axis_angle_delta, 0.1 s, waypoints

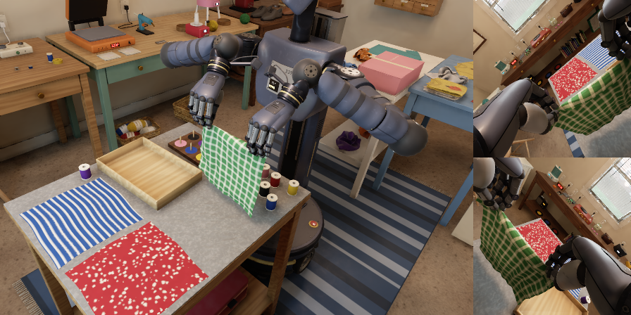R 539 65 1037, 13 5 -99, 92 37 14, 0, tips 17 47 120, 22 59 125, 4 55 123, -12 54 122, -27 56 109. L 533 239 1038, 15 -1 -99, -99 7 -15, 0, tips 17 -45 121, 21 -59 125, 4 -57 124, -12 -53 122, -28 -55 109. Base. Camera 1101 669 1525, -61 -53 -59, -69 72 7

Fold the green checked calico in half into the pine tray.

right position: -0.9 1.8 -1.9; rotation: 0.70 0.52 0.50 0.1; thumb: 0.1 0.9 -0.4; index: -0.1 -1.0 -0.4; middle: 0.0 -0.1 -0.1; ring: 0.0 0.1 0.0; little: 0.0 0.0 0.0
left position: -0.8 1.8 -2.0; thumb: 0.0 -1.2 -0.5; index: -0.1 1.3 -0.5; middle: 0.0 0.4 -0.2; ring: 0.0 -0.1 0.0; little: 0.0 0.0 0.0
base: 0.0 0.0 0.0
